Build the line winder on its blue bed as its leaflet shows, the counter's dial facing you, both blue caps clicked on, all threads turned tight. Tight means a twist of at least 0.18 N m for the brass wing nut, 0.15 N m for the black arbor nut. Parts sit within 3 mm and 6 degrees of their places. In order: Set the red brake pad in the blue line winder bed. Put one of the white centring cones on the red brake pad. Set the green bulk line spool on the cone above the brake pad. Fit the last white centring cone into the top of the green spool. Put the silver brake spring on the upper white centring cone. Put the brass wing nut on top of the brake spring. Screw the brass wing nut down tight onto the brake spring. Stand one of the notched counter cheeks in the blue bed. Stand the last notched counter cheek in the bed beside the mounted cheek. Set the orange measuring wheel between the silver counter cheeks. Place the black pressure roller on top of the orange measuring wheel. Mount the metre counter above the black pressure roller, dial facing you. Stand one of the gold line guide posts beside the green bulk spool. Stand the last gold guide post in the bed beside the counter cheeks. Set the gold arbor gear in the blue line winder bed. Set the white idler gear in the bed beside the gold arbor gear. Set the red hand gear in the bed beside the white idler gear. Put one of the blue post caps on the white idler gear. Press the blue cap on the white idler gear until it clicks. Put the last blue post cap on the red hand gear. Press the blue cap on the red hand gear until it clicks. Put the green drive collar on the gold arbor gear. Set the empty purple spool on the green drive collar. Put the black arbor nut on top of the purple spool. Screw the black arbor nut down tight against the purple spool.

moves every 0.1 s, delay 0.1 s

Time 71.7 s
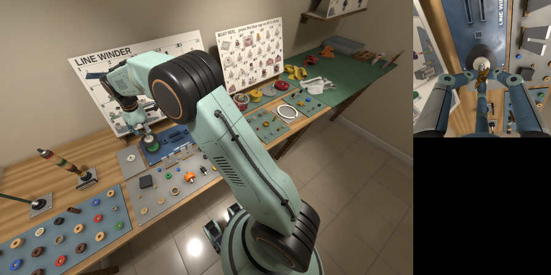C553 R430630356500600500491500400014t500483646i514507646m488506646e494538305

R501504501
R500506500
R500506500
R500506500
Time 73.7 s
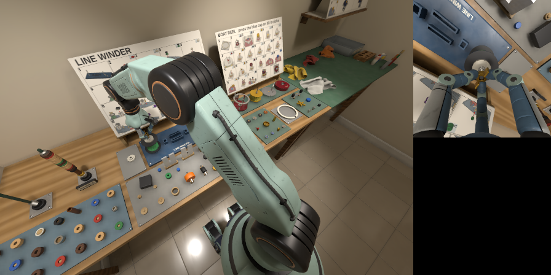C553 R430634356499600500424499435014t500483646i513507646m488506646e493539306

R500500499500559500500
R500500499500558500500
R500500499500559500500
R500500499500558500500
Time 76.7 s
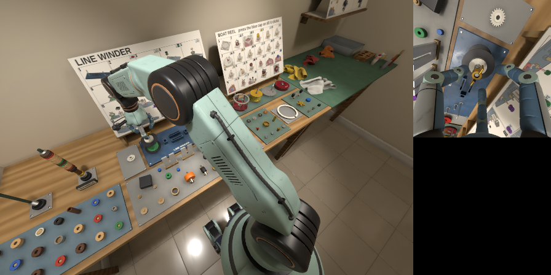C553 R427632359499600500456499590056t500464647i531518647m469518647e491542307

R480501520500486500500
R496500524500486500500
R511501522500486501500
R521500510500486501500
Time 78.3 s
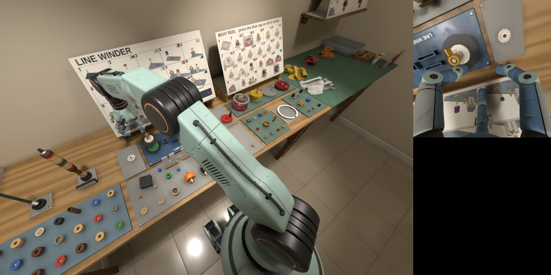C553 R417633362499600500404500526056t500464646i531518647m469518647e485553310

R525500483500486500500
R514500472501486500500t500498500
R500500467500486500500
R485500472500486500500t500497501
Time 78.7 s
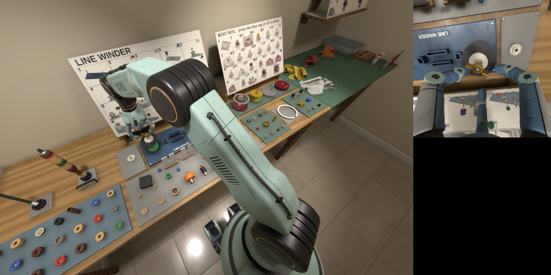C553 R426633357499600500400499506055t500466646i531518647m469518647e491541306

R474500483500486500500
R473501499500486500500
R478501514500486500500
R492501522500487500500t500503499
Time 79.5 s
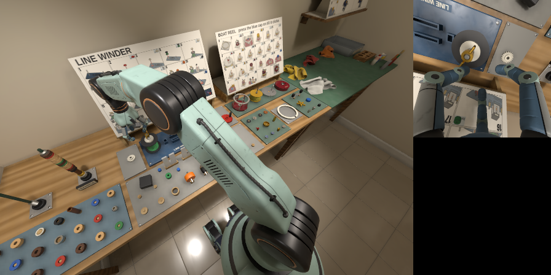C553 R420633358500600500407500464055t500466646i531518647m469518647e487547308

R520500474500486500500
R505500469500486500500t500497500
R490500471500487500500t500498500
R479500482499486499500
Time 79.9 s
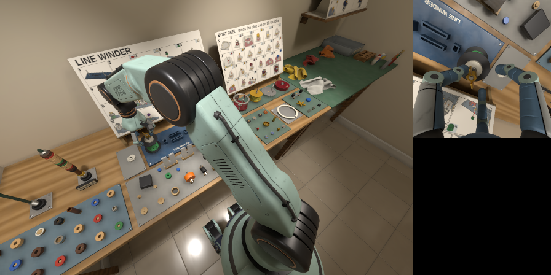C553 R427633350499600501416499445056t500463646i531518647m469518647e493537303

R475500496499486499500t500502500
R480501511500487500500t500503500
R490501522500487501500t500504500
R506501524500486501500
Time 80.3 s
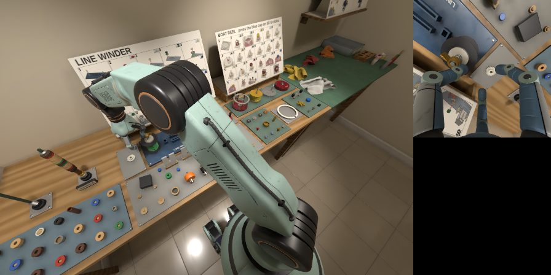C553 R419633347500600500429500429057t500463647i531518647m469518647e488542302

R520501521500486500500
R529500507500486500500
R532500494500486500500t500497500
R521502497500491500500
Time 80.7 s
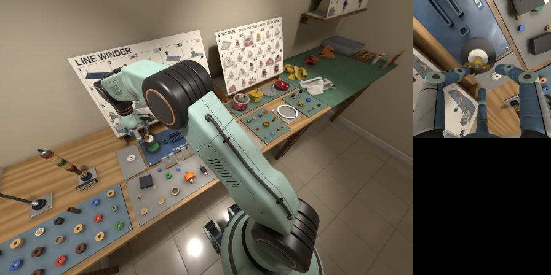C553 R425633354499600500446499416054t500467646i531518647m469518647e491541305

R505505509t500497500
R496505512500499500500
Rt500500501
R500499501t500501500
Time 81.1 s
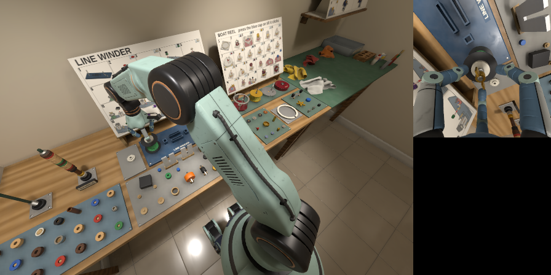C553 R430635356499600500453499412056t500463646i531518647m469518647e493539306

hold
R500500500500501500500t500504500i497498500m503498500
R500501500500505500500t500505500i495497500m504497500
R500500500500510500500t500505500m504497500
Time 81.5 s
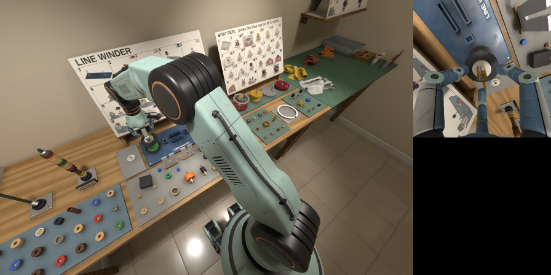C553 R430635356499600500453500412056t500464647i531518647m469518647e493539306

R500500500500509500500t500505500i495497500m504498500
R500500500t500505500i495497500m504498500
R500500500500501500500t500505500i495497500m504498500
Rt500505500i495497500m504498500
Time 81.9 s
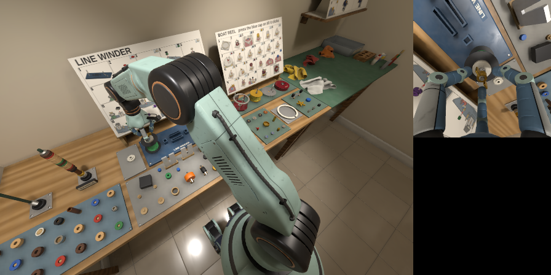C553 R430635356499600500444499417042t500472647i525514647m474515647e493539306

Rt500505500i495497500m504498500
Rt500505500i495497500m504498500
Rt500505500i495497500m504498500
Rt500505500i495497500m504497500
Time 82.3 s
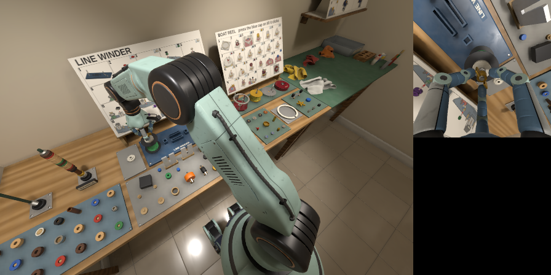C553 R430635356499600500444499417030t500478647i519511647m479513647e493539306

Rt500505500i495497500m504497500
Rt500505500i495497500m504497500
Rt500500499i499500500m505498500
Rt500499500m505498500
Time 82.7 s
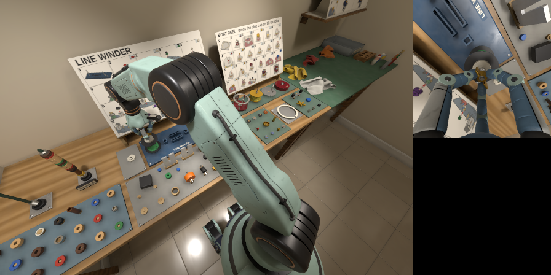C553 R430635356499600500444499417020t500483647i515508647m483509647e493539306

Rm506498500
Rm506497499
Rm507497499
Rm507497499
R500500500500501500500m505499499
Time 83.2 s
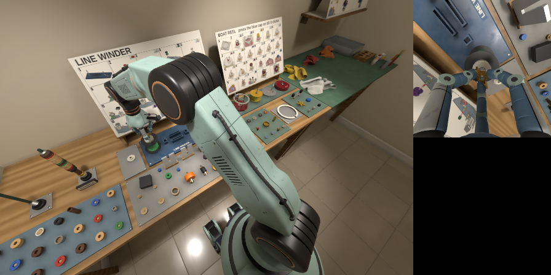C553 R430635356499600500444499417018t500482647i515509648m486507648e493539306

R501500500500515500500t500506497i492495496m509496495
R501501500500532500500t500512494i484491491m516492490
R501500500500541500500t500516492i479488487m522488485
R501500499500543500500i480489488m521488486
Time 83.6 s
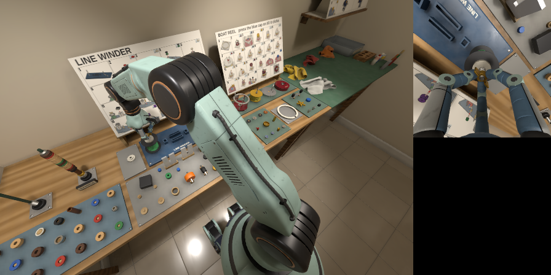C553 R430635356499600500426499432015t500483646i514508647m488506647e493539306

R501499499500544500500
R501499499499544500500
R500499499499543500500
R500499499500543500500
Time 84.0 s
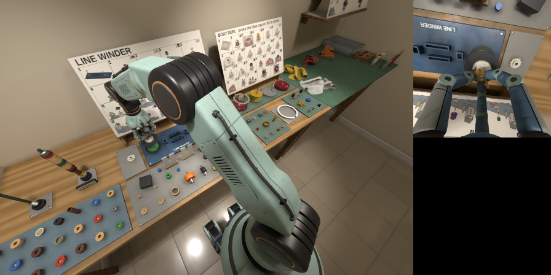C553 R430635356499600500402499482014t500484646i513508646m488506647e493539306

R500499498500543500500
R500499498500542500500i479491488m519487487
R500499498499530500500
R499499497499513500500m517486487
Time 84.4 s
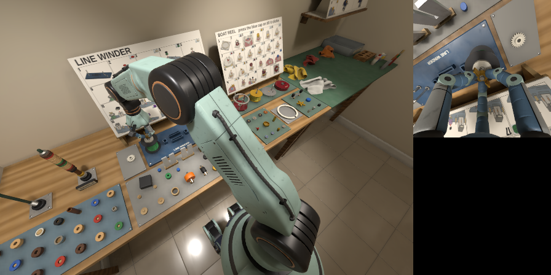C553 R430635357499600500410499544014t500484646i515507647m490507647e493539306

R499499497500504500500
Ri477493487m515485487
R500500499500500500500
hold
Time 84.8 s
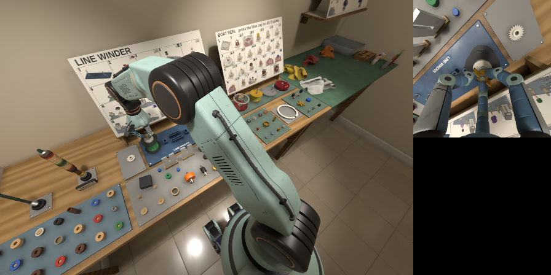C553 R430635357499600500420499560014t500484646i516506647m491508647e493539306

Ri476493487m514484488
hold
R500500500500500500500
Ri475494487
hold
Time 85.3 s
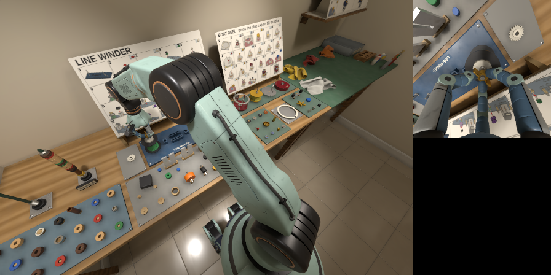C553 R430635357499600500419499559014t500484646i516507647m491507646e493540306

Ri475495487m514483489
hold
Rt500508497i486496494m508492495
Rt500501500i499499500m501499500
Rt500498500i502501500m499501500
Rt500496500i503502500m496502500
Rt500492500i504504499m489505499
Rt500491500i504505499
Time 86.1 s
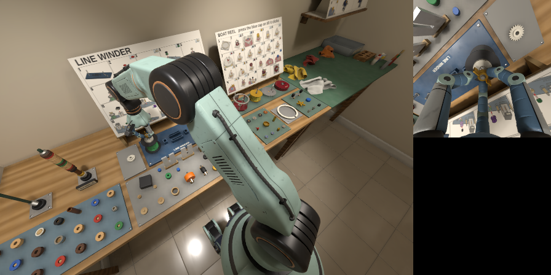C553 R430635357499600500419499559018t500482646i519508647m489509647e493540306

Rt500492500i502504499m493503500
Rt500494500i500502500
R500494499500501500500t500499500
R500483496t500503500
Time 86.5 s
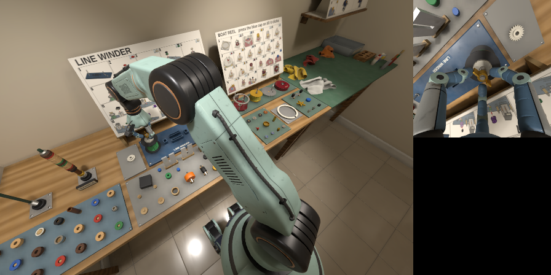C553 R430635357499600500420499559035t500472646i522512646m480513647e493540306

R507477490500504500500t500504500
R521479480500509500500t500503500
R534488470500513500500m499499500
R543500462500516500500
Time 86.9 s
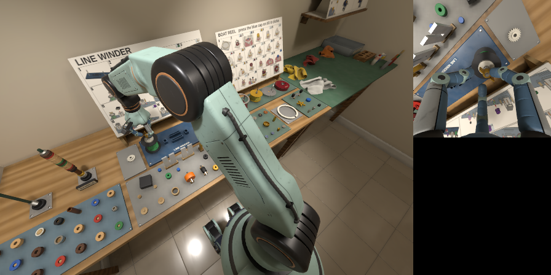C553 R434627352499600500424499565032t500475646i521512647m480513647e498532302

R545512459499517500500
R542522462499516500500
R533527472499512499500
R518526485499507499500
